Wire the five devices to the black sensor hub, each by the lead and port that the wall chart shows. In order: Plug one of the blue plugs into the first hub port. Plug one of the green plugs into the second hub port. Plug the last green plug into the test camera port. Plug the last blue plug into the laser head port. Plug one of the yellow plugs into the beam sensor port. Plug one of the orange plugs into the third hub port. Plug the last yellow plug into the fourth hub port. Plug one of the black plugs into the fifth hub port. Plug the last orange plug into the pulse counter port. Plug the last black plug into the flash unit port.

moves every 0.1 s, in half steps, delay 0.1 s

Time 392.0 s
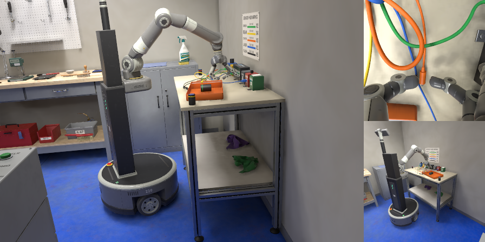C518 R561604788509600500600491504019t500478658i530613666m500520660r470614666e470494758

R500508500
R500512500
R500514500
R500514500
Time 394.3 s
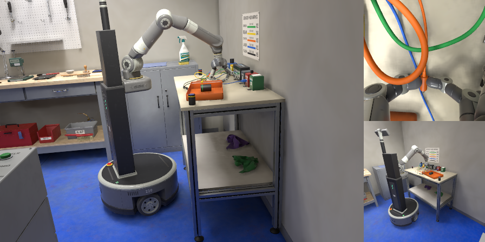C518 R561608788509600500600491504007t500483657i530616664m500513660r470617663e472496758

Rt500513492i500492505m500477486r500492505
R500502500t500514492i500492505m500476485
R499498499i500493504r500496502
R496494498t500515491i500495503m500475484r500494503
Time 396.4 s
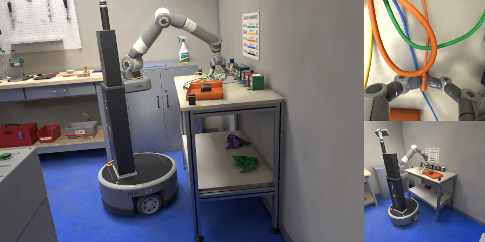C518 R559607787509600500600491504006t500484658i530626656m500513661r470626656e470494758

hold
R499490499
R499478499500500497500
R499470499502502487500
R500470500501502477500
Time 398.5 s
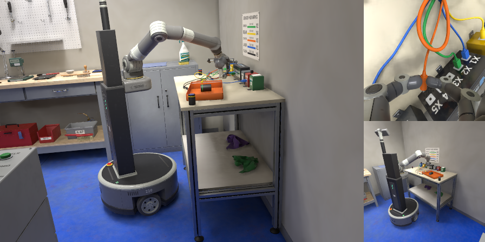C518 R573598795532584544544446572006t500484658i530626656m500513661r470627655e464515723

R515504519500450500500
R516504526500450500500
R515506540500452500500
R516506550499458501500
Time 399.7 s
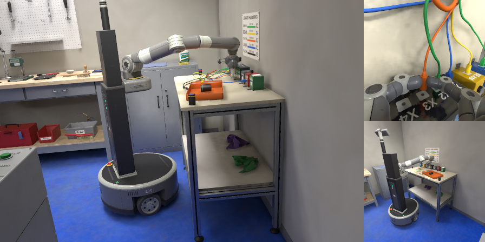C518 R583600811502584555497445584006t500484658i530626656m500513661r470627655e488534740

hold
R504500502499500496500
R508500500499500493500
R508500500
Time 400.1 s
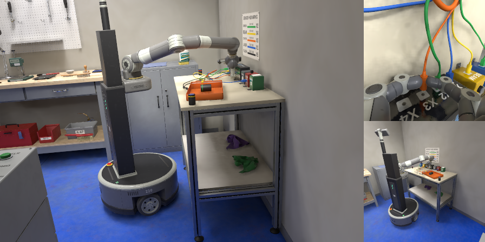C518 R583600811503584555496446584006t500484658i530626656m500513661r470627655e488534740

R507500499
R508500500
R507500502
R506500500
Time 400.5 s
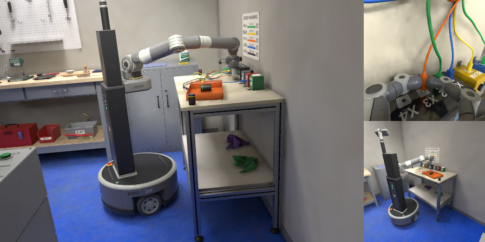C518 R585600811505584554495446584006t500484658i530626656m500513661r470627655e489534741

R508498500
R511498500
R513498499
R513498499
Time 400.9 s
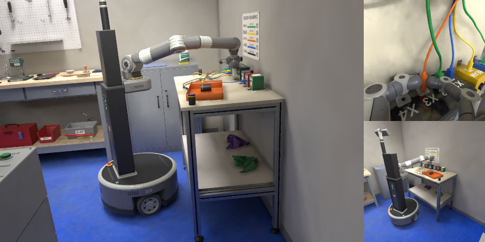C518 R586600811504584554496446584006t500484658i530626656m500513661r470627655e490535742

R514498501
R516498499
R516498499
R513498499
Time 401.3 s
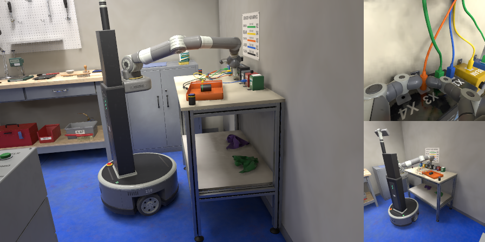C518 R587600811504584554496446584006t500484658i530626656m500513661r470627655e490535743

hold
hold
hold
hold
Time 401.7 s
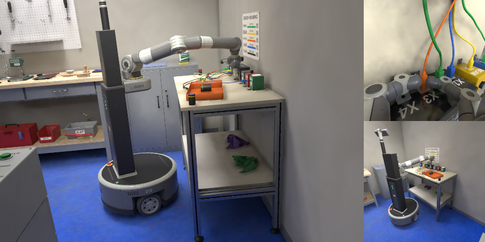C518 R587600811504584554496446584006t500484658i530626656m500513661r470627655e491535744

hold
hold
hold
hold
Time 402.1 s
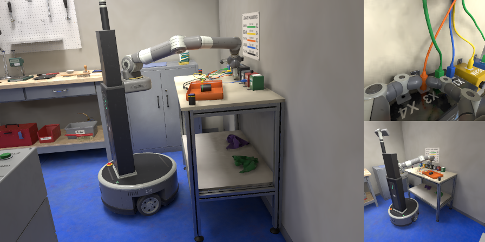C518 R587600811504584554496446584006t500484658i530626656m500513661r470627655e491535744

hold
R507500499t500514491m500477485
R503500500t500504498m500493497e499506493
R500500500t500499500m500501500
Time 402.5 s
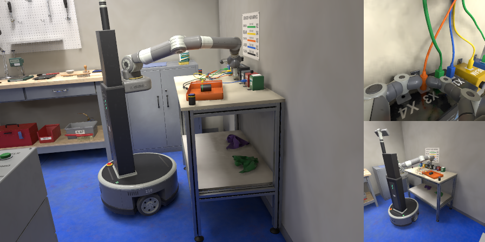C518 R587600811504584554496446584006t500484658i530626656m500513661r470627655e491535743

R501498499t500497500m500502500
R502492496t500496500m500503500
R499484490t500495500m500505500
R494468481t500494500i500499501m500508499r500499501
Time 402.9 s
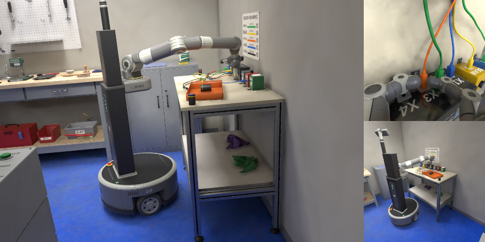C518 R587600811505584554495446584010t500481658i530626656m500515661r470627655e490536742

R488458473499502501500m500506499
R479454465497508506500t500498500
R468454456495516510500r500499501
R445462447491538519500
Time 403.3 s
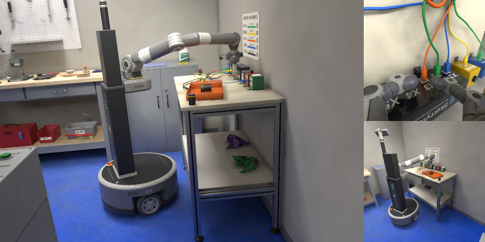C518 R585591805505585553499447585022t500476658i530625656m500522660r470626656e486530740

R425474439486558529500e424422459
R416484439485568531500e416418468
R420490443483572529500e418416485
R420492446483576526500e418414502
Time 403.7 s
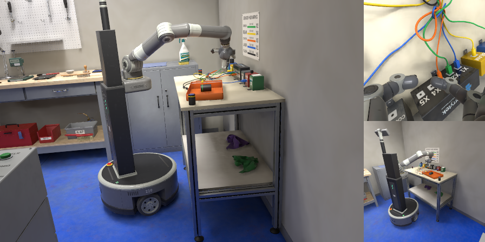C518 R570585791509590542542458581023t500476658i530625657m500522660r470625657e471513731

R417492443484580523500
R415492440485584522500
R415492437487586518500
R413494436487586512500
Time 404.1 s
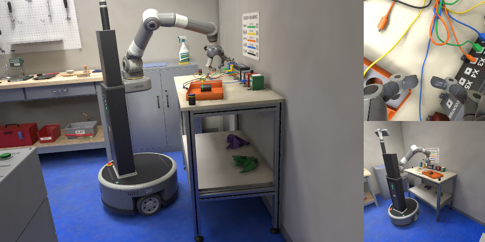C518 R552584778513596524588478542023t500476658i530625657m500522660r470625657e451493735

R412494434487586509500e412426570
R420504440488574505500e429444568
R433518448491556502500e448460559
R456528464496534501500e476480533
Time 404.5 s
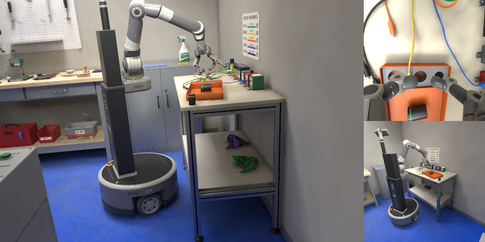C518 R533583763517598505597484482023t500476658i530625657m500522660r470625657e431477750

R479532484e498498504
R493524495499502501500e506504495
R500508500499500501500
hold
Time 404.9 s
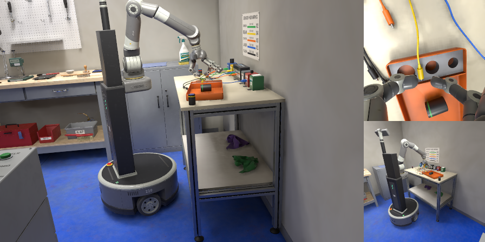C518 R527589758517599500593484467023t500476658i530625657m500522660r470625657e428474753

R500500500
hold
R500506500
R500516500
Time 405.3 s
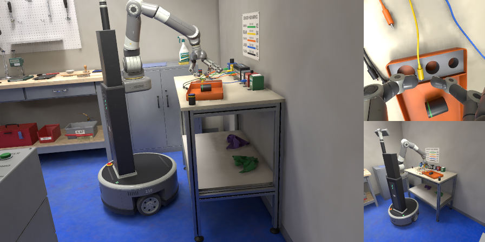C518 R527590758516599500593485467023t500476658i530625657m500522660r470625657e428474753

R499526499
R499530499
R500530500
R500528500
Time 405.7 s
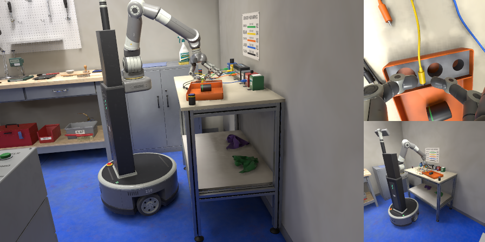C518 R526596758516599500593485467023t500476658i530625657m500522660r470625657e431476751

R500524500
R500518500500500500500
R500514500
R500510500
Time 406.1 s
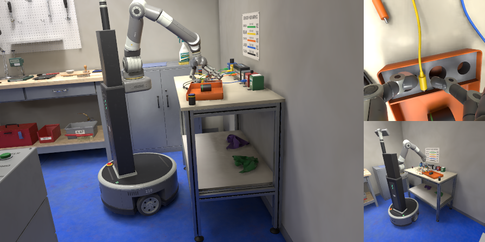C518 R527601758516599500593485467023t500476658i530625657m500522660r470625657e434477749

hold
R500502500
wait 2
Rt500504500m500495499
hold
Rt500504501m500495500
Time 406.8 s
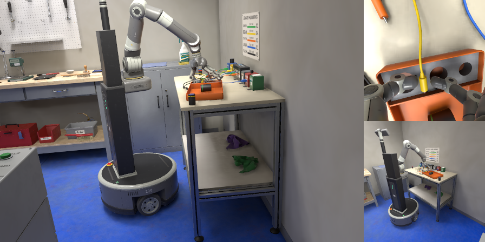C518 R526601758516599500593485468021t500477657i530625657m500521660r470625657e434478749

Rt500503500m500495500
Rt500503500m500495500
R501502499t500499500m500499499
Rt500506496i500496504m500488493r500497502
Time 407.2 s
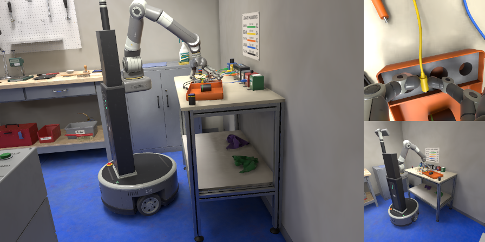C518 R526601758516599500593485468012t500480658i530625657m500516660r470625657e434478749

Rt500513492i500493506m500478485r500494505
Rt500517490i500493506m500474482r500493506
Ri500492506m500476484r500492506
Rt500517491i500492506m500475484r500492506
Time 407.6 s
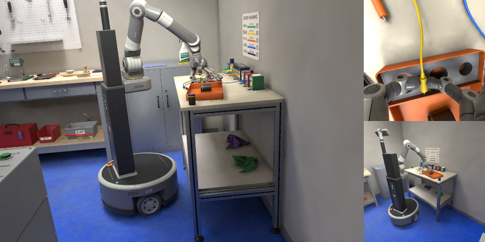C518 R526602758516599500593485468007t500482656i530619662m500513658r470620661e434478749

Rt500517491i500492506m500474484r500492506
Ri500492505r500492505
Ri500492505r500492505
Ri500493504r500492505
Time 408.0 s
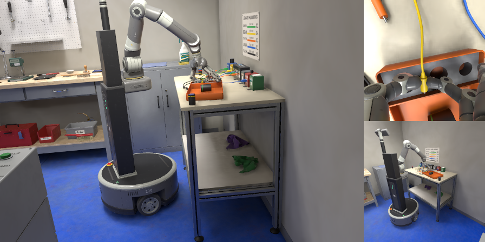C518 R526602758516599500593485468007t500483656i530610669m500513659r470610668e434478749

Ri500492504m500474482r500492505
hold
Ri500494503
Ri500494503r500499500
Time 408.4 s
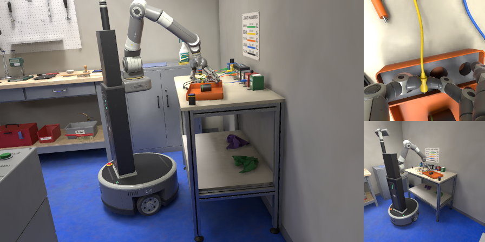C518 R526602758516599500593485467007t500483657i530600674m500513659r470600674e434478749

hold
hold
Rt500517490i500513493r500512493
Ri500518490r500517489
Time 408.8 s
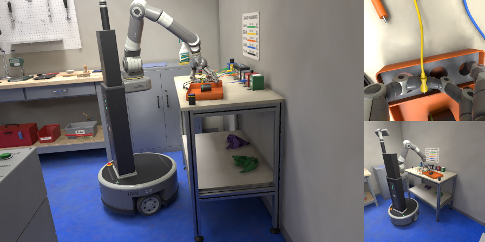C518 R526602758516599500593485467007t500483657i530595676m500513659r470599675e434478749

Ri500517489r500517489
Ri500517488r500516488
Ri500515488r500512490
Ri500511491
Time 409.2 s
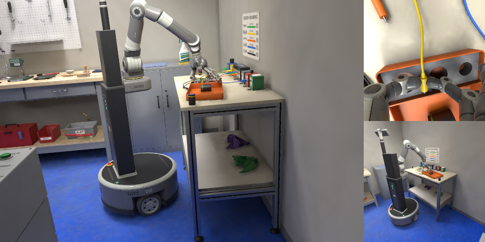C518 R526602758516599500593485467007t500483657i530615664m500513659r470619662e434478749

hold
Ri500504496
hold
hold
R501494501
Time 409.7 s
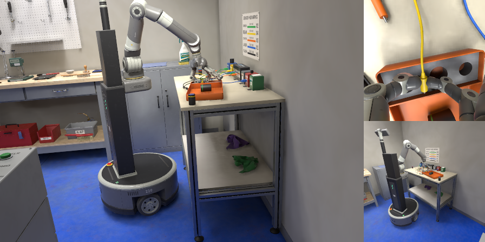C518 R526602758516599500593485467007t500483657i530624657m500513659r470626656e434478749

R506484503
R510474505
R515470511500496500500
R530466521499486501500e513506493
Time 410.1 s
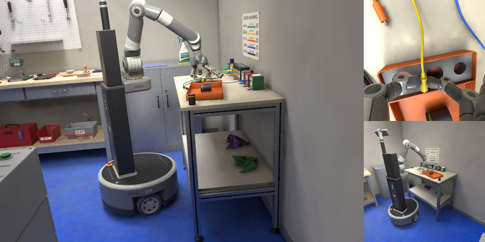C518 R528597759516599500593485468007t500483657i530624658m500513659r470626655e433477750

R545466532496472501500e526514487
R551480535493452495500e529520481
R550494536493438490500
R544500533496436484500
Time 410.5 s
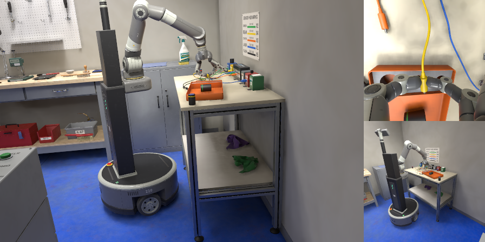C518 R538592766518598501598482496007t500483657i530624658m500513659r470626655e438480747

R541502527501440480500
R536502524504446480500
R533504521506450480500
R530506518508452482500e507548431
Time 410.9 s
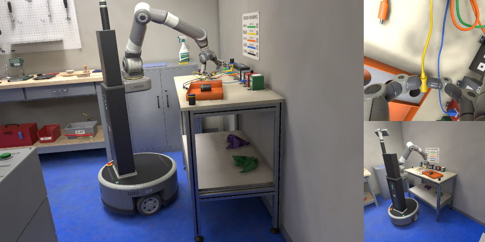C518 R547592772528595512587470539007t500483657i530624658m500513659r470626655e441485739

R530506518509456483500e510558428
R530506518512458486500e515566434
R529506520513458488500
R529506520513460491500
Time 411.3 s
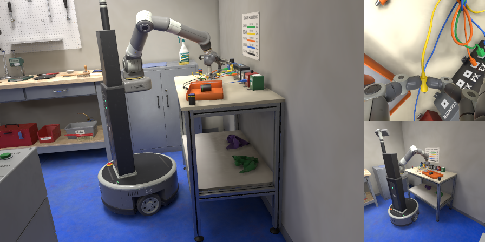C518 R554593777531590530564457564007t500483657i530624658m500513659r470626655e444498725

R528508518512460492500
R527508521513460493500
R526508522512462495500
R527508524510464496500
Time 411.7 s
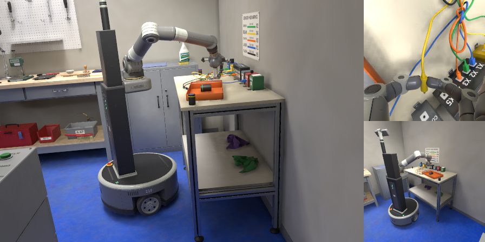C518 R560595782524585547539447575007t500483657i530624658m500513659r470626655e452514715

R529508525507466499500
R531510528504466499500
R534512534503466500500
R542516543500472500500
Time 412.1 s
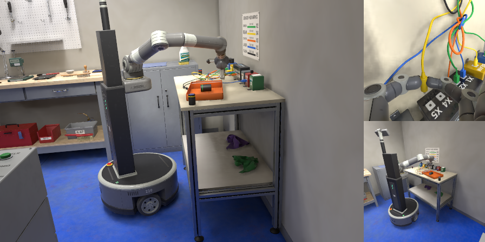C518 R566597788511582556517443580007t500483657i530624658m500513659r470626655e464526716

R552516547500480500500
R551514543500490500500e562532549
R548512534
R537506523
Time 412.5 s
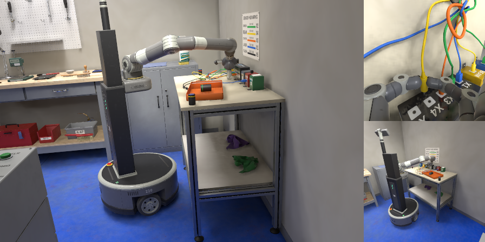C518 R577600797503582557506443582007t500483657i530624658m500513659r470626655e480534728

R528504515499500499500
R518502508
R513502505
R506500503
